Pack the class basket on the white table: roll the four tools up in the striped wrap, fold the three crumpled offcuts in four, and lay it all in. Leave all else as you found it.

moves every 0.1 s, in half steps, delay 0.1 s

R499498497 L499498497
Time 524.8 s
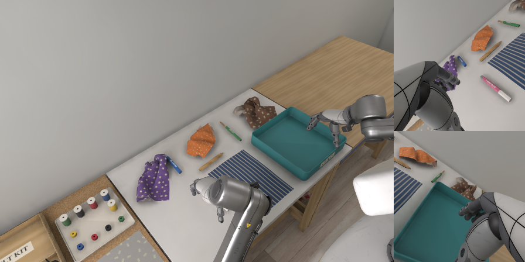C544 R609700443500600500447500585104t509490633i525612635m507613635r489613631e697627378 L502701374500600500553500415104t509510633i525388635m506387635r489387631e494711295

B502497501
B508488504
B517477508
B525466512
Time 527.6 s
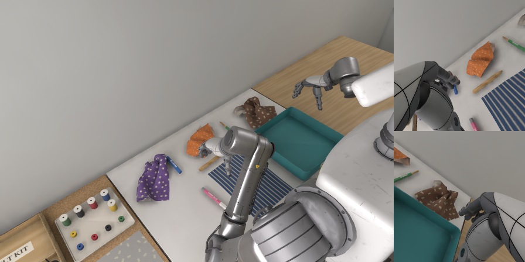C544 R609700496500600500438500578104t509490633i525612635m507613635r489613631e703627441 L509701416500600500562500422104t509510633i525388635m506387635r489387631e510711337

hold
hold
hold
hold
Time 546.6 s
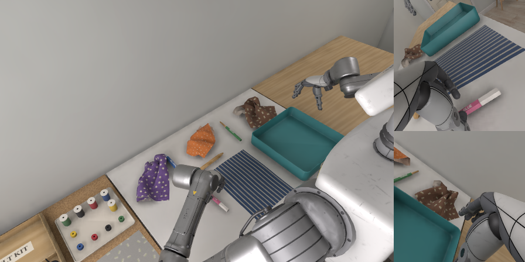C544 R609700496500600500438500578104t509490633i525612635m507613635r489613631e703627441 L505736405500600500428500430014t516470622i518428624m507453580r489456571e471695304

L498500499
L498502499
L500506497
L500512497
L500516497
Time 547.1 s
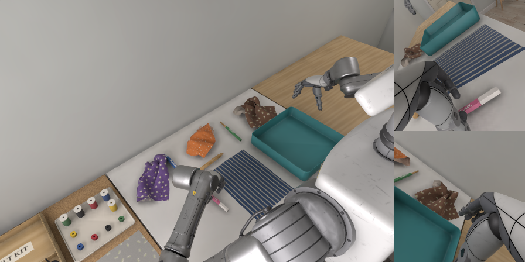C544 R609700496500600500438500578104t509490633i525612635m507613635r489613631e703627441 L505738405500600500428500430014t516470622i518428624m507453580r489456571e471695304

L500518497
L500516497
L500514497
L500510497
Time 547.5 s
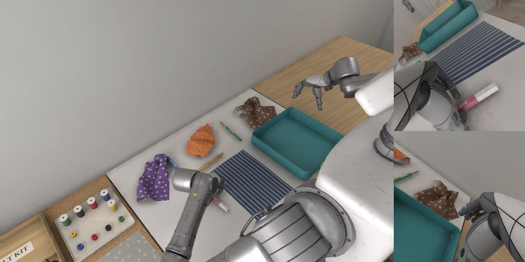C544 R609700496500600500438500578104t509490633i525612635m507613635r489613631e703627441 L505742405500600500428500430014t516470622i518428624m507453580r489456571e472696304

L500506497
hold
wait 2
L500502497
L500504497
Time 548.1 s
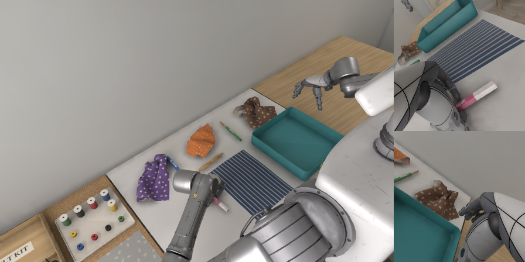C544 R609700496500600500438500578104t509490633i525612635m507613635r489613631e703627441 L505742405500600500428500430014t516470622i518428624m507453580r489456571e472696303

hold
hold
Lt500497500i500503500
Lt501496500i501504500
Lt501496500
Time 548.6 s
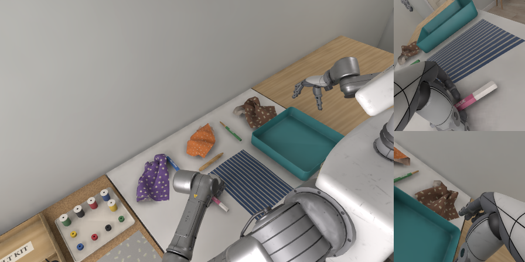C544 R609700496500600500438500578104t509490633i525612635m507613635r489613631e703627441 L505743405500600500428500430011t517468622i518430623m507453580r489456571e472696303

Lt501496500i501504501
Lt501496500i500503501
Lt501496500i500504501
Lt501496500i500504500
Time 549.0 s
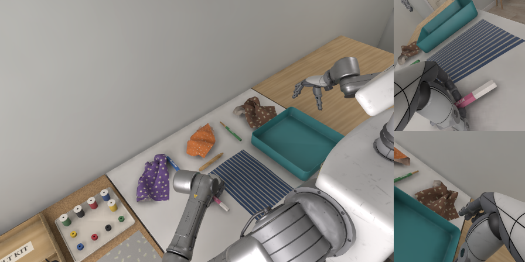C544 R609700496500600500438500578104t509490633i525612635m507613635r489613631e703627441 L505743405500600500428500430004t517464622i519434623m507453580r489456571e472696303

Lt499500500i499500500
Lt500497499i500503499m500500499r500500499
Lt500496498i500504498m500500496r500500497
Li501504499
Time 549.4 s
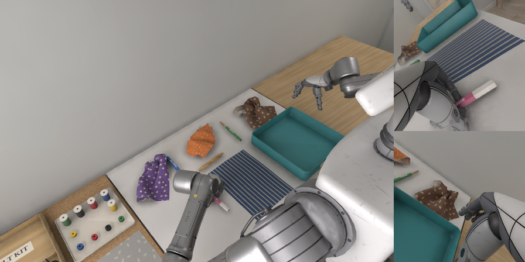C544 R609700496500600500438500578104t509490633i525612635m507613635r489613631e703627441 L505743405500600500428500430003t517463622i519435623m507453579r489456570e472696303

Lt500496499m500500496r500500497
Lt500496499m500500497r500500497
Lt500496499m500500497r500500497
Lt500496499m500500497r500500497
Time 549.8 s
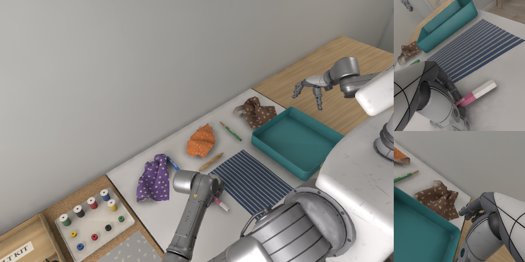C544 R609700496500600500438500578104t509490633i525612635m507613635r489613631e703627441 L505743405500600500428500430003t518463622i519435623m507453574r489456566e472696303

hold
L500500497t500496499m500499497r500499497
L500496497
L500490497
L500484497
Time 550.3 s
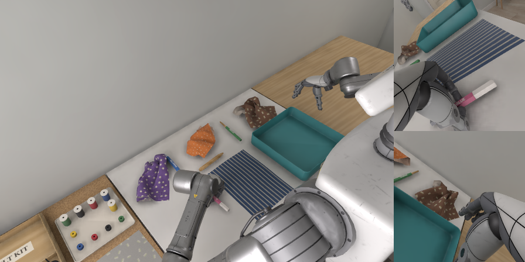C544 R609700496500600500438500578104t509490633i525612635m507613635r489613631e703627441 L505742405500600500428500430003t518463622i519435623m507452570r489455563e472696304

L500480497
L504480498500498500500t500496499i500504498r500499499
L507478501500494500500t500496499
L516476502500488500500t500497499
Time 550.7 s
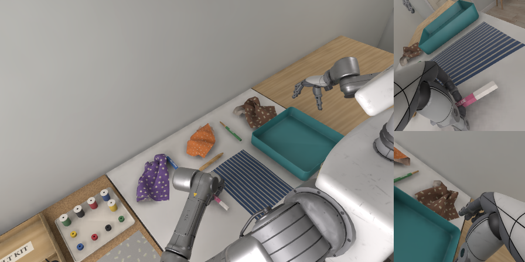C544 R609700496500600500438500578104t509490633i525612635m507613635r489613631e703627441 L505739405500600500429500429002t518462622i519435623m507452570r489455562e472696304

L526474506500478500500t500497499
L533474506500472500500t500497499
L537476509500468500500t500497499
L537482509502466501500t500497499
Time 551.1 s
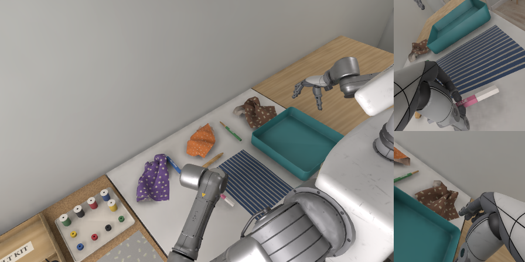C544 R609700496500600500438500578104t509490633i525612635m507613635r489613631e703627441 L511733407500600500442500419001t518461622i519437622m507452570r489454562e478701304

L535490507502464501500t500497499
L533496506500466500500t500497499
L532498508500466500500t500497499e569538509
L532500508502466501500t500497499
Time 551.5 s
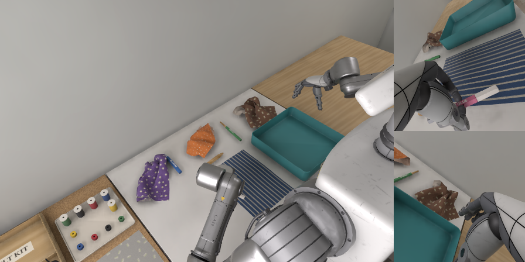C544 R609700496500600500438500578104t509490633i525612635m507613635r489613631e703627441 L519732409501600500468500405001t518461622i519437623m507452570r489454562e491709306

L533500506502466501500
L533500506500466500500
L534502509500466500500
L534502509499466502500
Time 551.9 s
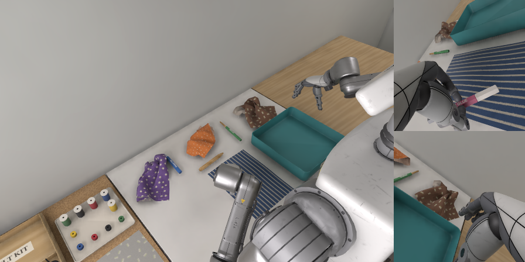C544 R609700496500600500438500578104t509490633i525612635m507613635r489613631e703627441 L525732411501600500489500401001t518461622i519437623m507452570r489454562e507715308

L532500508499466502500e562516518
L533500506502464501500e544510519
L532502508502464501500t499497499e527506521
L531500506500466500500t499497499e520502526
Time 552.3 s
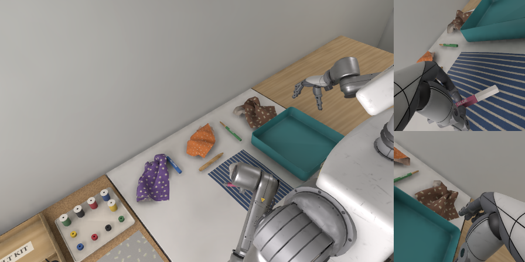C544 R609700496500600500438500578104t509490633i525612635m507613635r489613631e703627441 L533732413500600500519500402001t518461622i519437623m507452570r489454562e517718311

L532500508500468500500t499497499e519500531
L533500506499466502500t499497499e520500533
L532500508499466502500t499497499e530502534
L529502508500470500500t499497499e542502528
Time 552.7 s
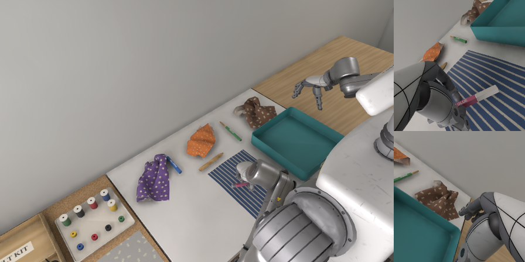C544 R609700496500600500438500578104t509490633i525612635m507613635r489613631e703627441 L540733415500600500543500410001t518461622i519437623m507452570r489454562e522718317

L526506506500474500500t499497499e548504520
L522512505500478500500t499497499e543502514
L518518504500482500500t499497499e531500509
L513520503500488500500t499496499
